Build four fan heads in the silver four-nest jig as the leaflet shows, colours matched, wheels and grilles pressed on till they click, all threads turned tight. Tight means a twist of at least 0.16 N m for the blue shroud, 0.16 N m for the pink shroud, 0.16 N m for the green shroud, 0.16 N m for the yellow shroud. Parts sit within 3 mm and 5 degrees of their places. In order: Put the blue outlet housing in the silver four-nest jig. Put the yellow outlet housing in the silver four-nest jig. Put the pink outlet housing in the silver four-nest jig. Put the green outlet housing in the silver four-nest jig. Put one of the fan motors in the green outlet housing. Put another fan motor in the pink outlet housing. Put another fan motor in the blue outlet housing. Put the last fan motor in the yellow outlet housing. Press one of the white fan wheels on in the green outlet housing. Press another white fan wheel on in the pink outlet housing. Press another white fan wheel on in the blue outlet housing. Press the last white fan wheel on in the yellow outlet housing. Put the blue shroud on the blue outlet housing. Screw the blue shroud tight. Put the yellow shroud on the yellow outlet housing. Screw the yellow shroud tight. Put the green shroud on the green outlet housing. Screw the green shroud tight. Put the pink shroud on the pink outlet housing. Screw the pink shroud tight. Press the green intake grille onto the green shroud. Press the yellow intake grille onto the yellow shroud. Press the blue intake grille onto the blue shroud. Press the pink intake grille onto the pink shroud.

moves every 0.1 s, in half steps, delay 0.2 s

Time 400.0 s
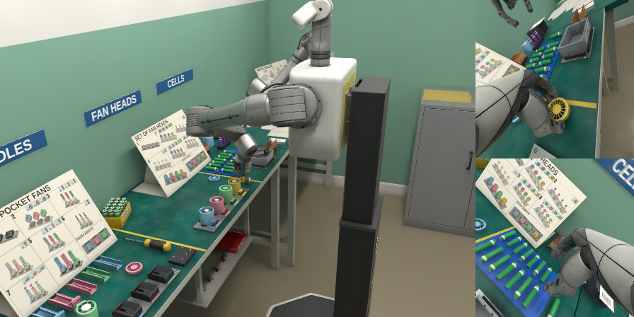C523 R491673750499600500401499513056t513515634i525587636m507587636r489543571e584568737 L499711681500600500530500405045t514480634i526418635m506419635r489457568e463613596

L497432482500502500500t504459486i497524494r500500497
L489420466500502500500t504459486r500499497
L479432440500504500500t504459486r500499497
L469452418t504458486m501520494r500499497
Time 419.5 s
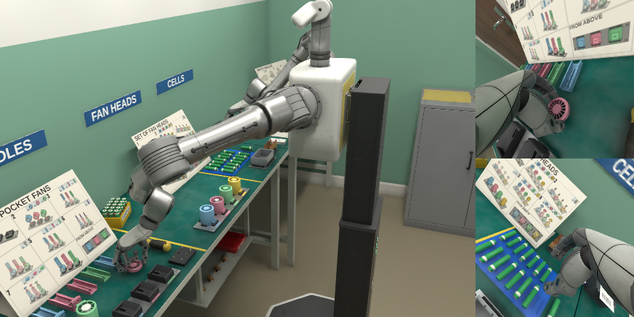C523 R491673750499600500401499513056t513515634i525587636m507587636r489543571e584568737 L408706528500600500590500543045t514480634i525418635m506419635r489457566e454596478

L554438570500550500500t504458485i498523494r500499497
L564456587502552499500t504458485r500499497
L570470595502552499500t504458485r500499498
L573480598500552500500t504458485
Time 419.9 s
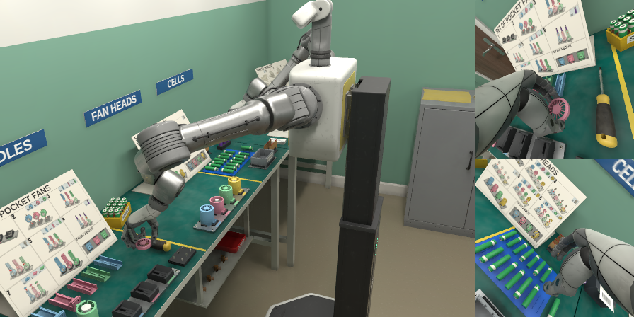C523 R491673750499600500401499513056t513515634i525587636m507587636r489543571e584568737 L417694539500600500599500514045t514480634i525418635m506419635r489456563e454588476

L574488599502552499500t504458485r500498499
L573490598502552499500t504458485e470508546
L574492597502554499500t504458485e469510554
L574494597502554499500t504458485e468512560
